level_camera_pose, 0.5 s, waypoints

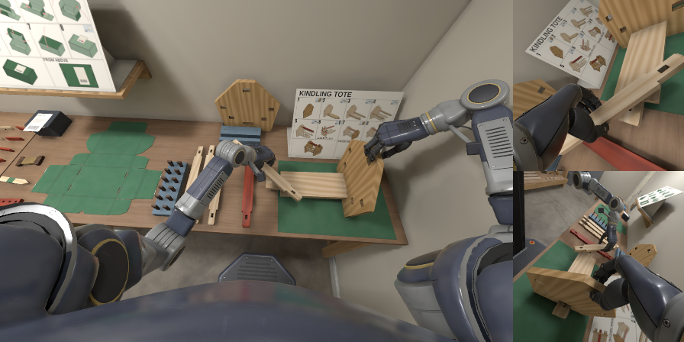R 368 476 325, -4 100 0, -99 -4 9, 12, tips 15 32 124, 25 59 125, 7 59 125, -10 42 56, -22 42 51. L 33 644 385, 5 100 5, -76 7 -64, 30, tips 16 -25 124, 21 -70 125, 4 -70 125, -12 -69 122, -28 -67 109. Base. Head 4 60. Camera 1604, 0 87 50, 100 0 0
R592619331496600500401496509012t500500500i500500500m500500500r500500500l500500500 L508661346505600505424507436030t500500500i500500500m500500500r500500500l500500500 B500500500 E500500

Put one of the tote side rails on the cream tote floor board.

R592621331497600499401497509000t504531487i496485494m498486492l501500500 L525661350504600507451508413015t500469488i500517495m500510497r500505499l500499500 E499500
